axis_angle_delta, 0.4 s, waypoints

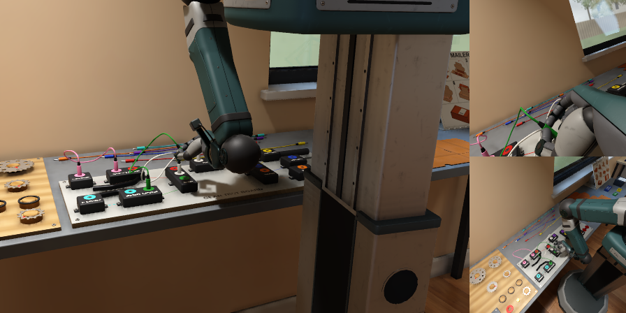R 174 -351 95, 69 -58 -43, -57 -80 16, 0, tips 18 37 105, 19 54 107, 7 45 63. Base. Camera 347 693 426, -27 -91 -31, -96 28 2

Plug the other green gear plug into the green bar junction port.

position: 0.0 0.0 1.5; rotation: 0.03 0.97 0.26 10.6; gripper: 0.0; thumb: 0.3 1.7 -1.0; index: 0.4 -1.6 -1.0; middle: 0.0 0.0 0.0
base: 0.0 0.0 0.0
